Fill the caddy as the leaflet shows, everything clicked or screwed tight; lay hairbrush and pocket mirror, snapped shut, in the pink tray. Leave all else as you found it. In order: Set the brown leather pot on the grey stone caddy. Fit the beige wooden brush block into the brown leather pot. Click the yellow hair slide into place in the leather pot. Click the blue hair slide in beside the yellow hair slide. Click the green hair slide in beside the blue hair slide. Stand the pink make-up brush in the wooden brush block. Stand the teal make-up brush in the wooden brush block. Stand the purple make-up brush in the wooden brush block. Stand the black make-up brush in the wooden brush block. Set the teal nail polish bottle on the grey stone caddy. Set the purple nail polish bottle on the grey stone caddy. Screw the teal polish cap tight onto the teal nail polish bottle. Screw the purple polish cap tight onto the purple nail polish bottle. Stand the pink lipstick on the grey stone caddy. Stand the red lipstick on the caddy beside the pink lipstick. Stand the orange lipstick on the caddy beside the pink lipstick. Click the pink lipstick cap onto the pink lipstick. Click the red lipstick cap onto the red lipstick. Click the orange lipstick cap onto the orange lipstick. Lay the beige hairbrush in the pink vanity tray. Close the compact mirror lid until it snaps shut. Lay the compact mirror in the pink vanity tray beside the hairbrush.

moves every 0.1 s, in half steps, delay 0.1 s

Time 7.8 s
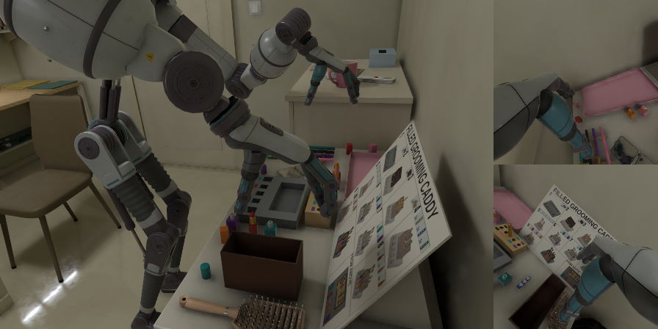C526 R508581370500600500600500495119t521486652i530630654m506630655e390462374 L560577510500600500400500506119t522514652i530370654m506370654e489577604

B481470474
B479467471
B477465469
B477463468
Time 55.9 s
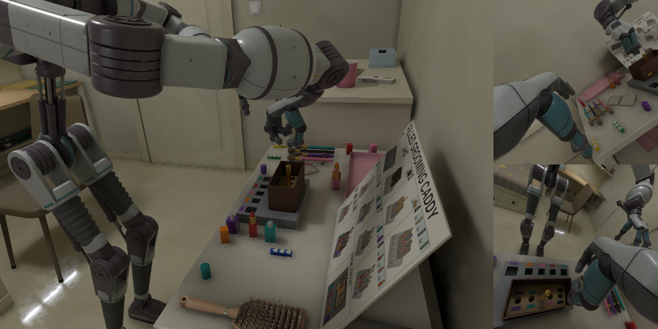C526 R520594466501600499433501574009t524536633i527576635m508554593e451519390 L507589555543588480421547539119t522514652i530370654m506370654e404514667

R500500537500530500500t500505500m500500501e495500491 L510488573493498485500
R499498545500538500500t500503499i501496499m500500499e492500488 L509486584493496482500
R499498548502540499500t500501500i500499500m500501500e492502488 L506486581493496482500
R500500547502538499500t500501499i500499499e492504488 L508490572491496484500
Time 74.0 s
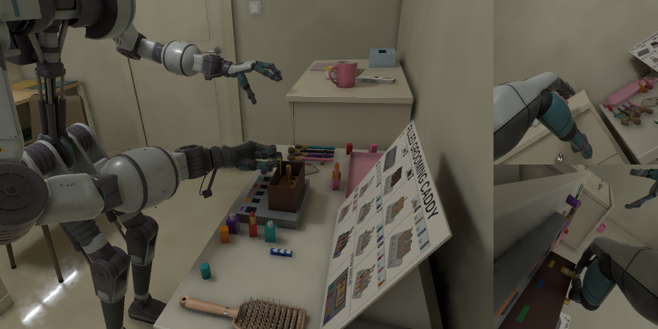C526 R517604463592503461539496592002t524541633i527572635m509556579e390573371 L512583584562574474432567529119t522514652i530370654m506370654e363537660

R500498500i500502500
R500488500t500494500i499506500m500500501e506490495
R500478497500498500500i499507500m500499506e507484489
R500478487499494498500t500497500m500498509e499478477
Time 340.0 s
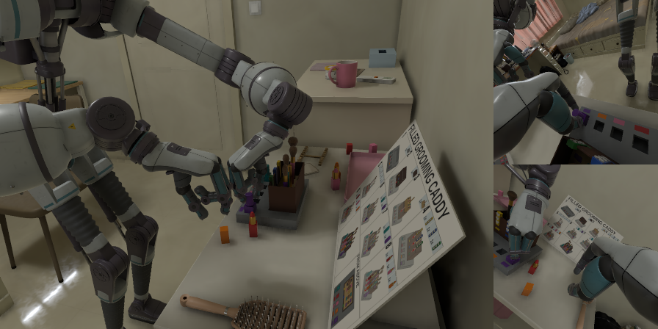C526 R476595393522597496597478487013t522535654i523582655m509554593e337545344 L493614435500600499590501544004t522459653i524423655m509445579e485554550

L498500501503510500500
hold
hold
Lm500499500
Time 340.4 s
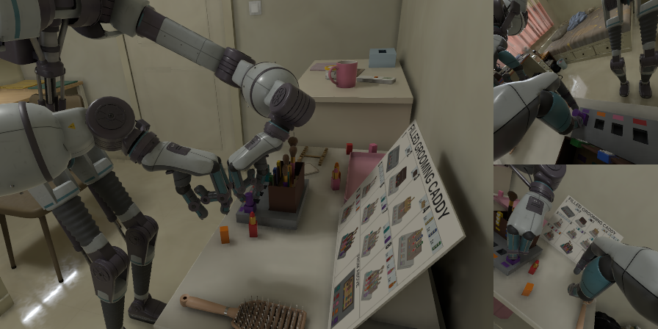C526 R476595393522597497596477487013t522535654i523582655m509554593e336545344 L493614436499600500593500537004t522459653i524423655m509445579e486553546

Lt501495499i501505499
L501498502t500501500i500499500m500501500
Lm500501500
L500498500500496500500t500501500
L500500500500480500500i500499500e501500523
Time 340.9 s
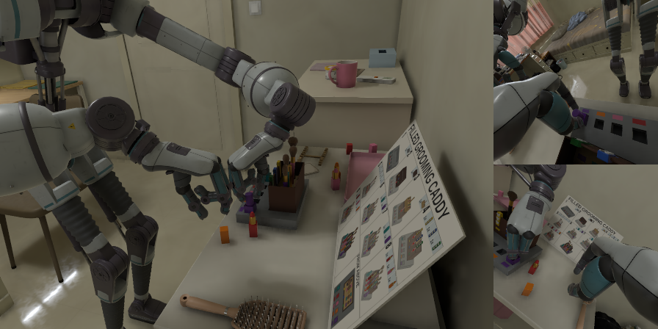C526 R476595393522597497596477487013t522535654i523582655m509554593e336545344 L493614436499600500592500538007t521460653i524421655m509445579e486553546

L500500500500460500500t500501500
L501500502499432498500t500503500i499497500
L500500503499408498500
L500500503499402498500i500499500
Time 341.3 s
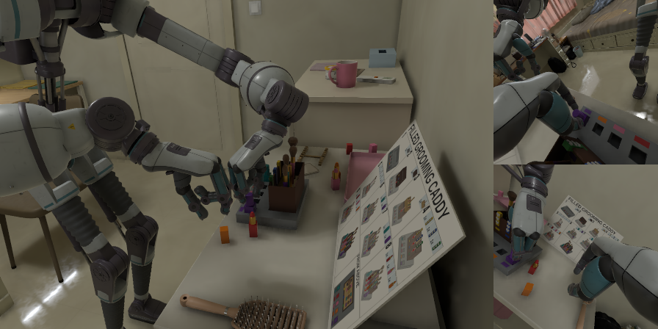C526 R476595393522597497596477487013t522535654i523582655m509554593e336545344 L494614436500600501574499568010t521462653i523419655m509445579e485555554

L498498501497406500500t500502500m500501505
L499500498497410500500t500502500m500500507
L500500500497412500500m500499509
L499498498496414498500i499500500m500500504
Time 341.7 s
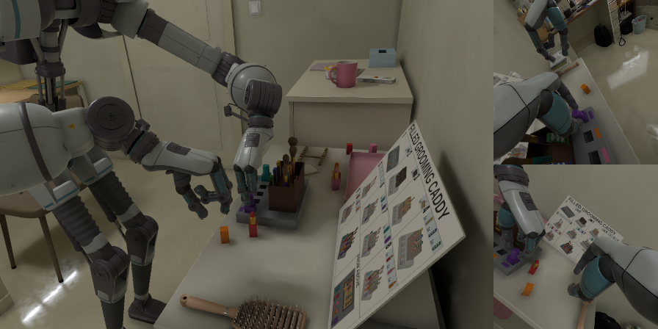C526 R476595393522597497596477487013t522535654i523582655m509554593e336545344 L494614436499600502508498600012t521465653i524419655m509445586e479561572

L498498501497414497500t500501500m500500503
L497500500497412497500m500500503
L499500498500404497500
L499502498500398497500m499500503
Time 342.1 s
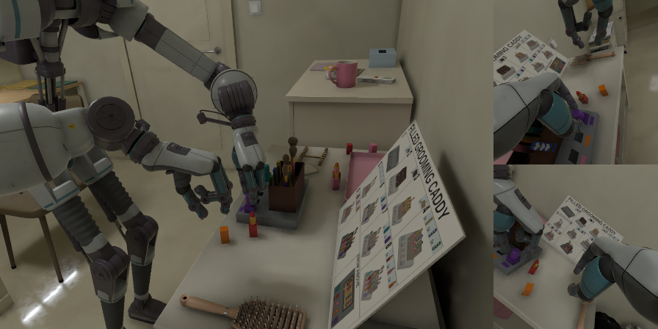C526 R476595393522597497596477487013t522535654i523582655m509554593e336545344 L494614436498600500456499590013t521466653i523418655m509445590e472569574

L499500498502394496500e439572428
L499500498502392496500m500500502
L499498498502406496500
L497502500503428497500e464534423
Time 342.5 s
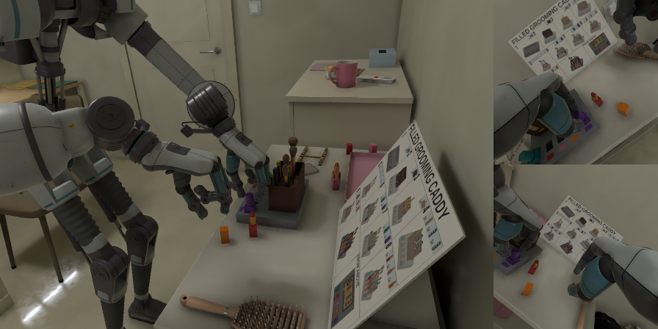C526 R476595393522597497596477487013t522535654i523582655m509554593e336545344 L493614436498600498407499536013t521466653i523418655m508446592e459584561

L500500500505456496500
L502500499503478497500
hold
L500498500502498499500
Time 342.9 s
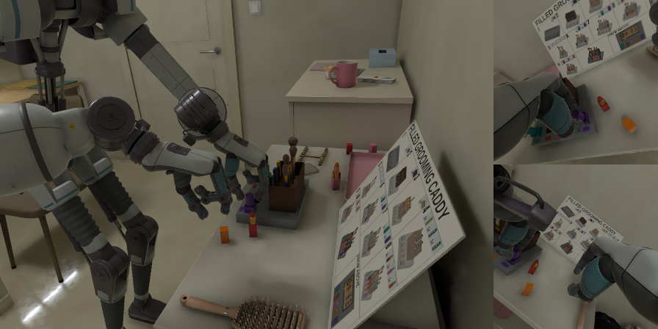C526 R476595393522597497597477487013t522535654i523582655m509554593e337545344 L493614436500600499400500509013t521466653i523418655m509445593e454589551

hold
hold
Li500501500
L500500500502498499500t500496500i500505500
Lt500495500i501506500
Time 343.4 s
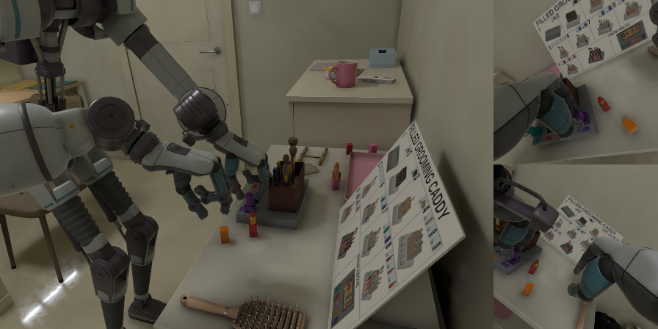C526 R476595393522597497596477487013t522535654i523582655m509554593e336545344 L493614436500600500400500509013t521466653i523419655m509445593e454589550

Li501506500
Lt500496500i501506500
Lt500498499i500503499
Lt501494498i501507497m500500497
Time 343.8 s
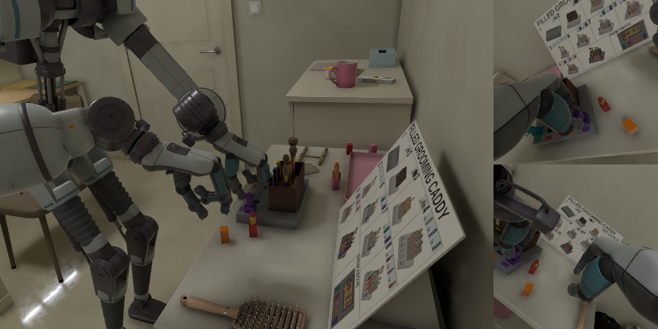C526 R476595393522597497596477487013t522535654i523582655m509554593e336545344 L493614436501600500400501508006t521462653i524424656m509445593e454589550

Lt501489497i502511496m500501496
Lm500500496
Lt501489497m500500496
Lm500500496
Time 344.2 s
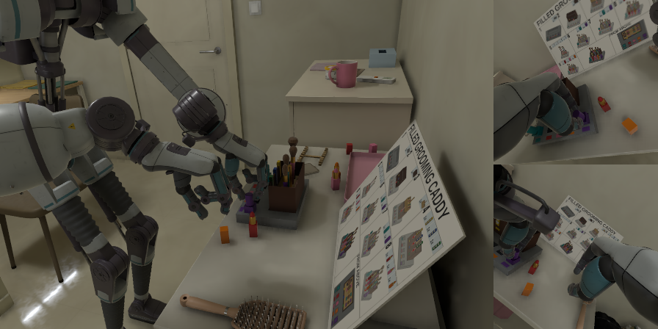C526 R476595393522597497596477487013t522535654i523582655m509554593e336545344 L493614436501600500400501508005t521461653i524425655m509446589e454589550

L500500500500504500500m500500496
L500502500500520500500m500500496
L500502500500540500500
L500502500500568503500m500500496e538466573
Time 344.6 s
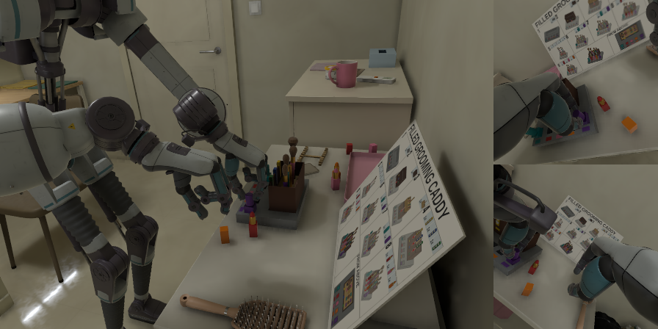C526 R476595393522597497596477487013t522535654i523582655m509554593e336545344 L493614436501600500401501513005t521461653i524425655m509445584e454589551

L500502500500594503500
L501502502498606501500
L498502501497606503500m500499498e561428582
L498502501498602504500
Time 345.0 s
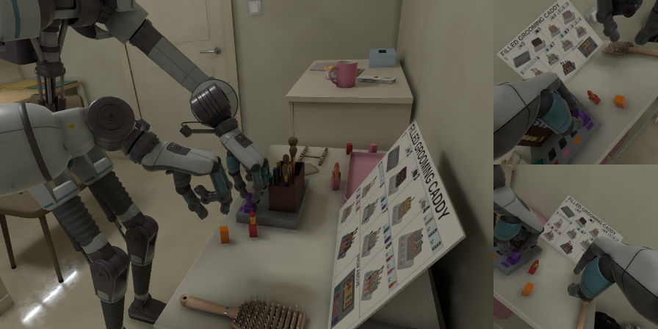C526 R476595393522597497596477487013t522535654i523582655m509554593e336545344 L494614436502600502432500573005t521460653i524425655m509445580e467576570

L500502503498598504500
L501500502497592505500
L501500502497586505500
L500502500498584504500
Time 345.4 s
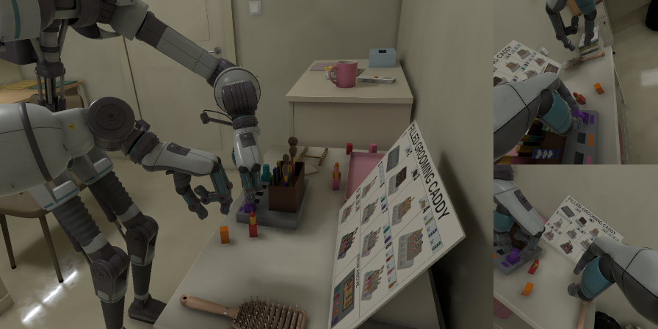C526 R476595393522597496596477487013t522535654i523582655m509554593e336545344 L494614436502600501493499600005t522460653i524425655m509444578e478561574

L500502500500584503500
L500502500501586504500
L497502500501590504500
L497504500503598503500
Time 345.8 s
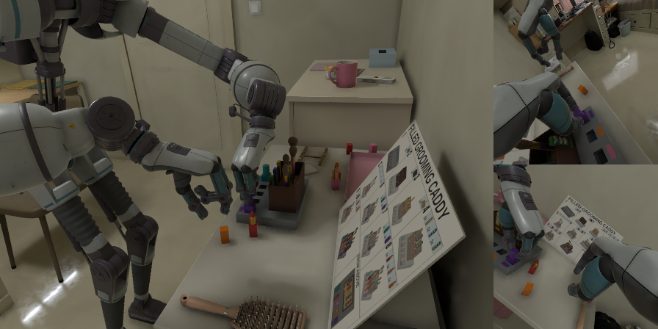C526 R476595393522597496596477487013t522535654i523582655m509554593e337545344 L494614436502600500543500590005t523459652i524424655m509444578e483556567

L498504501501592502500
L498502501503574503500
L497502503504550502500
L498504504503526500500
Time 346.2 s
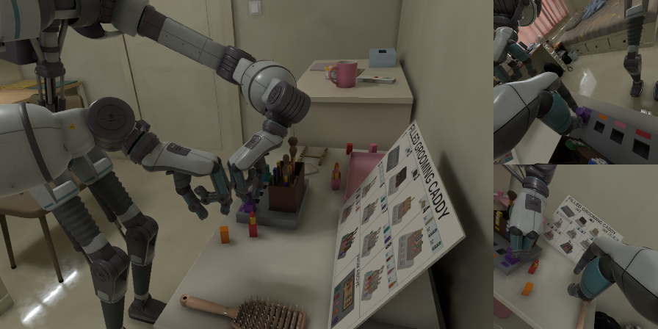C526 R476595393522597496597478487013t522535654i523582655m509554593e337545344 L494614435500600498587501549001t522457652i524427654m509444578e487552551

L500504506503510500500i501509498
hold
hold
hold
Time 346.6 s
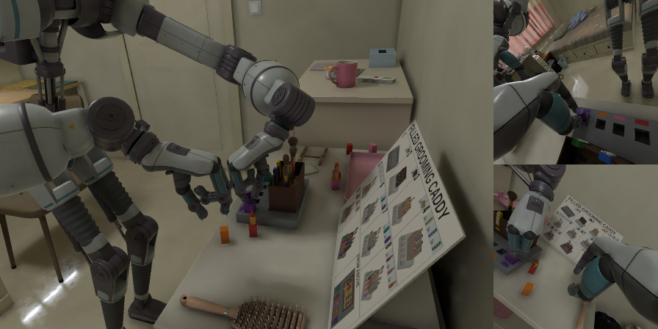C526 R476595393522597497596477487013t522535654i523582655m509554593e336545344 L493614435499600499592501538000t521455651i524428654m509444578e487551547

Lt502497500i501506498
Lt500499500i500502499
Lt500501500i500499500
hold
Lt501501500i500499500
Lt501502500
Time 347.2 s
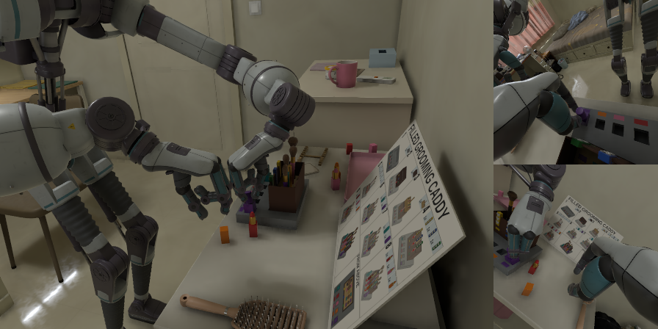C526 R476595393522597497596477487013t522535654i523582655m509554593e337545344 L493614435499600499592501538001t520456651i524426655m509444578e487551547

Lt501504500i500499500
Lt501508501i499494500m500501503
Lt500508501i499493499m500501505
Lt500505501i499494499m500503507
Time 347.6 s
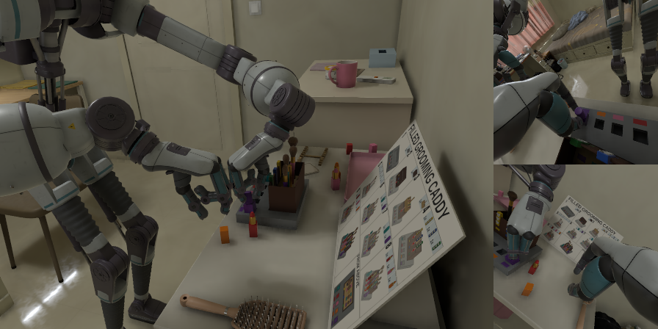C526 R476595393522597497596477487013t522535654i523582655m509554593e337545344 L493614436499600500592501538007t521461652i523422655m509445579e487551547

Li500498500m500500508
hold
Lm500499505
hold
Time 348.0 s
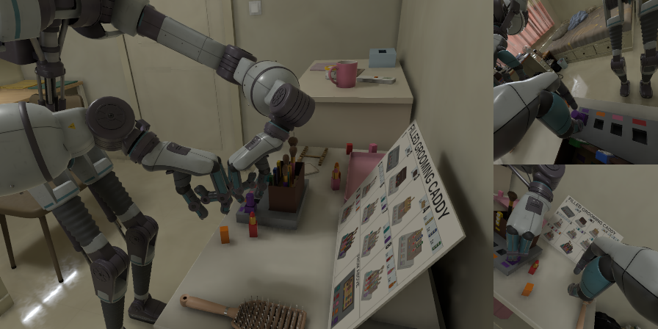C526 R476595393522597497596477487013t522535654i523582655m509554593e337545344 L493615436499600500592501538014t521466653i523417654m509446588e487551547

Lm500500503
hold
L500498500
L500484500
L500468500
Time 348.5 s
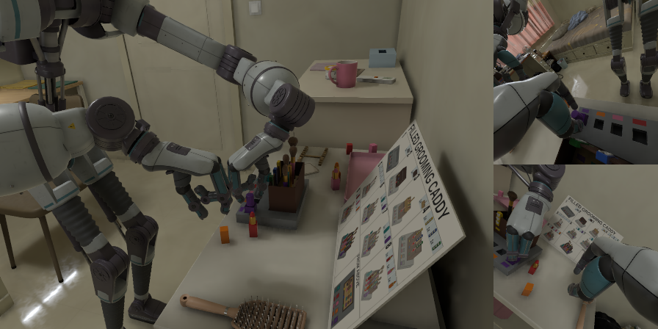C526 R476595393522597497596477487013t522535654i523582655m509554593e336545344 L493614436499600500592501538014t521466653i523418654m509446592e487551547

L500460500e511478504
L499464498
L500474500
L500488500
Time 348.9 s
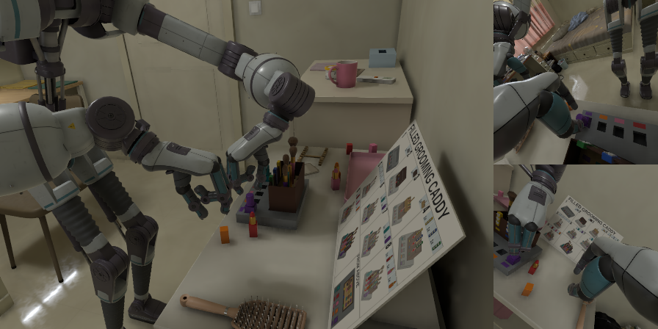C526 R476595393522597497596477487013t522535654i523582655m509554593e336545344 L493607436500600500592500538014t521466653i523418654m509446592e489547548

hold
hold
hold
R516486515500498503500i500499500 L496498514500492500500
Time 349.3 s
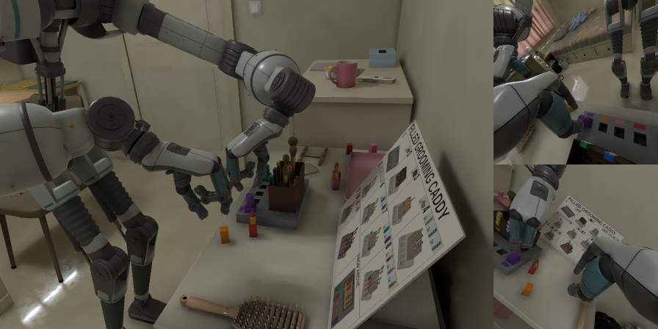C526 R476595393522597497596477487013t522535654i523582655m509554593e336545344 L493606436500600500592500538014t521466653i523418654m509446592e489547548

R533472530500496503500 L493496529498482501500
R551460548500494506500e576534512 L492494546498474501500
R563456559500494506500e595542519 L491490555497468503500
R574456569500494506500e614548529 L489486559494464502500
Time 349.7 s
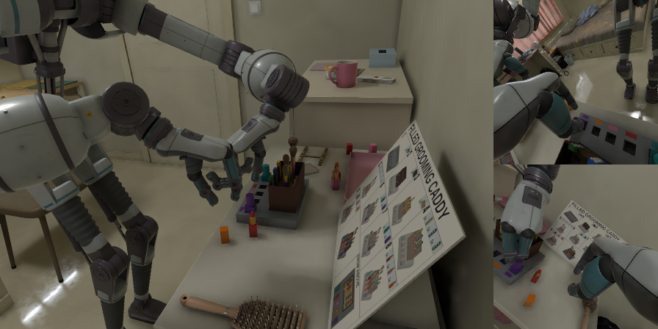C526 R483589400520598497597480490013t522535654i523581655m509554593e345549345 L492605442499600500586501550014t521466653i523418654m509446592e489549557

R576464572501494507500 L486488561495462504500
R580472573501494507500 L486488561495462504500
R582478575500494506500 L486488561495462504500
R583484576500494506500 L485490563497462503500
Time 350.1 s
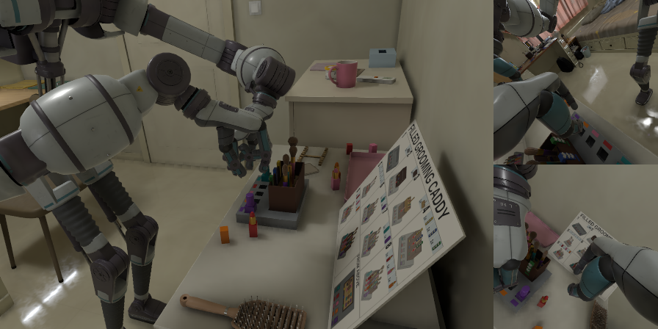C526 R499582415515599499599485494013t522535654i523581655m509554593e369559352 L489602454498600496569504572014t521466653i523418654m509446592e485550578

R584488578500494506500 L486488561497460503500e466488602
R584494578500494506500 L486488561495462504500
R583498576498494504500 L488490563494462502500
R580504576498494504500e599504561 L489492562494462502500
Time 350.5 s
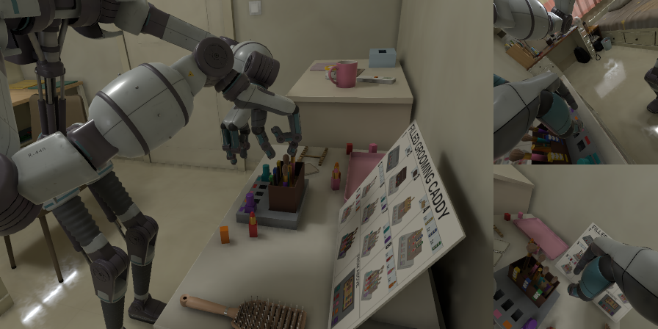C526 R516580431511599499599489498013t522535654i523581655m509554593e393564365 L486599467498600493547507588014t521466653i523418654m509446592e478548598

R582506578501494504500e594498562 L494488560496462501500
R582514575501494504500 L497490558497462503500
R582520575501494504500 L501492554497462503500
R579532572500494503500 L507494554496462501500
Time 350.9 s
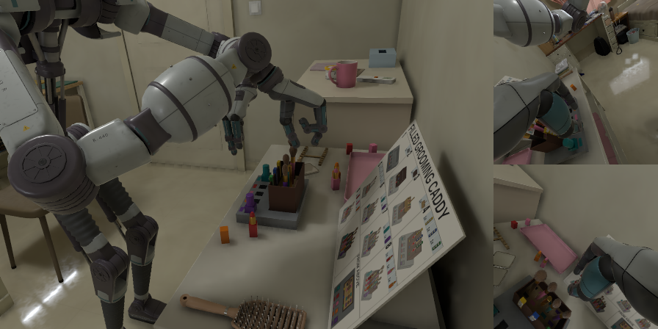C526 R533582446506600500600494503013t522535654i523581655m509554593e413565378 L485598479499600491520509597014t521466653i523418654m509446592e469545616

R575542570500494503500 L511494553494462500500
R569556562500494503500 L516494552494460500500
R561564556500494503500 L520496548496460498500
R552568545500496503500e534502552 L526498546497462500500
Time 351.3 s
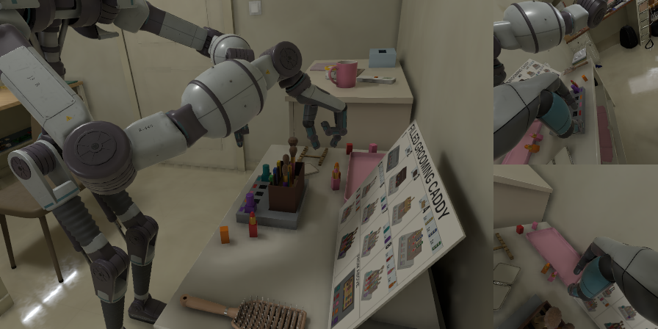C526 R548592460502600500600498507013t522535654i523581655m509554593e427565394 L488596490502599488492513599014t521466653i523418654m509446592e459540630

R542566538501496502500 L530498545496462498500
R532564525501496502500 L535498544496462498500
R521562519 L536500543496462498500
R511554509 L542500543497462497500
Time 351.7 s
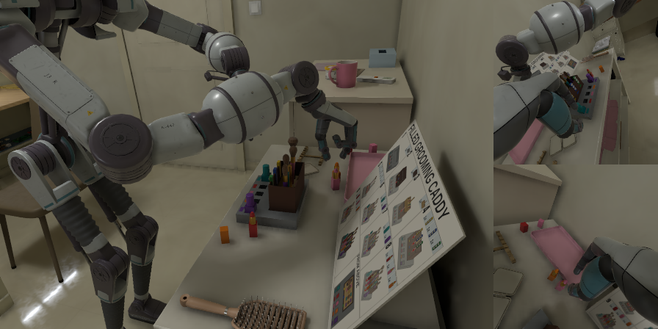C526 R557605468499600500599501510013t522535654i523581655m509554593e434565404 L495596499506599486466515593014t521466653i523418654m509446592e451537639

R503546503 L541502542497460497500
R500528497 L541500542497460497500
R500512500 L539500540496462495500
L541500542496462495500
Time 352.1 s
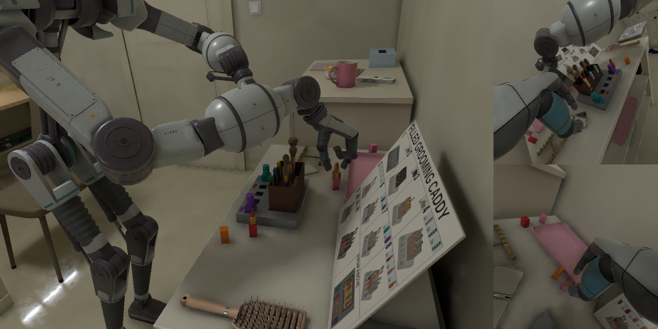C526 R558612469500600500599500510013t522535654i523581655m509554593e433568407 L504596508511598486442518579014t521466653i523418654m509446592e445536644

L539502540497464497500e484504509
L537502537500466497500e488504505
R500500497 L534502531500468497500
L530500527499472496500
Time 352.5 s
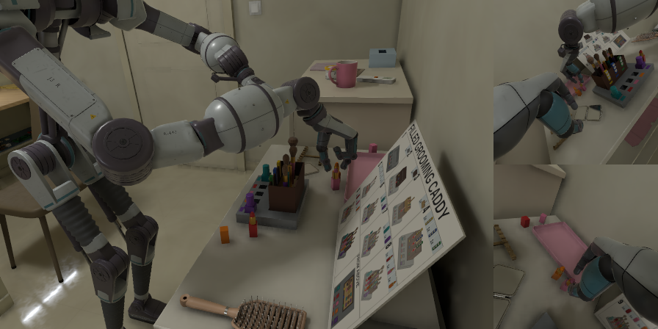C526 R557613469500600500599500510013t522535654i523581655m509554593e433568407 L512596516516598487424520562014t521466653i523418654m509446592e441536646

L523504525499476498500
L520502520499482498500
L516500515499486498500
L509502508502490499500
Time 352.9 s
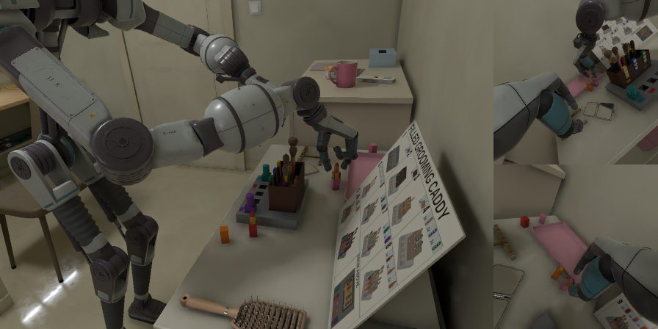C526 R557612469500600500599500510013t522535654i523581655m509554593e433568407 L517596520519598488416522549014t521466653i523418654m509446592e439538646

L504502505
hold
L500500500
hold
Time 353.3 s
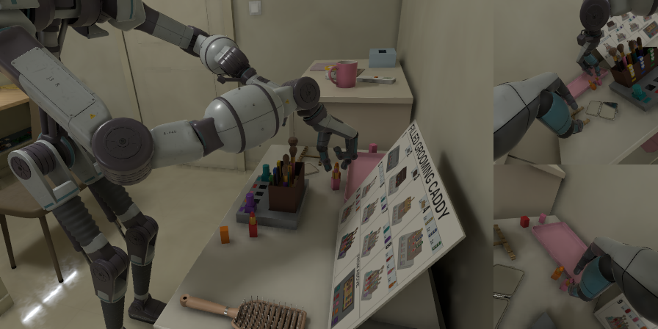C526 R557613469500600500599500510013t522535654i523581655m509554593e433568407 L518596521520598490414522546014t521466653i523418654m509446592e439539646

hold
R500518500
R500536500
R498546501 L500500500
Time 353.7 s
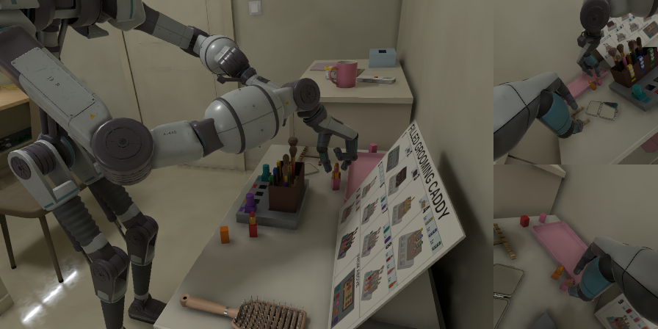C526 R557615469500600500599500510013t522535654i523581655m509554593e433568407 L518596521520598490414522546014t521466653i523418654m509446592e439539646

R501538502
R501532502500500500500
R500526500
R499514498
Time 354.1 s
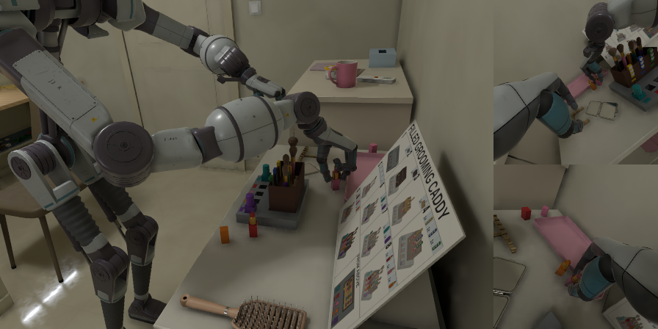C526 R558623469500600500599500510013t522535654i523581655m509554593e431570410 L518596521520598490414522546014t521466653i523418654m509446592e439539646

hold
hold
hold
Rt499503500i500498500
Rt500506500i501495500
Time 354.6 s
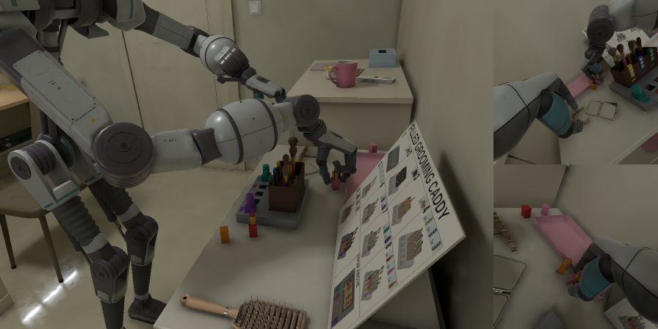C526 R557624469500600500599500510013t522535654i523581655m509554593e431571410 L518596521520598490414522546014t521466653i523418654m509446592e439539646

Rt500506500i501495500
Rt500506500i501495500
Rt500502499i500498499
Rt501506498i501494498m500500498
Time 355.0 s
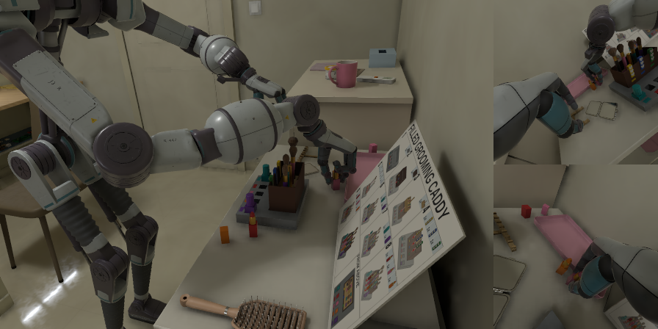C526 R557624469500600500599500510005t521540654i524577655m509554593e431571410 L518596521520598490414522546014t521466653i523418654m509446592e439539646

Rt501511497i501490497m500499496
Rt501512497i502489497
Ri502489497m500500496
Rm500500496
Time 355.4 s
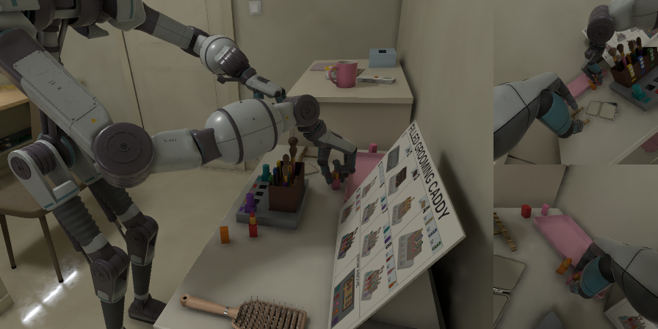C526 R557624469500600500599500510003t521541653i524576655m509554589e431571410 L518596521520598490414522546014t521466653i523418654m509446592e439539646

Ri501488497m500500496
Rm500500496
hold
R500498500m500500496
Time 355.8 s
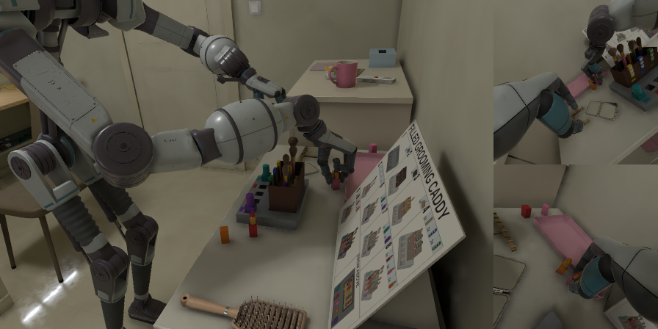C526 R557624469500600500599500510004t521541653i524576655m509554584e431571410 L518596521520598490414522546014t521466653i523418654m509446592e439539646

R500482500
R500460500e510486487
R500432500t502512496m500501498e514478480
R497416500500498500500e516474479
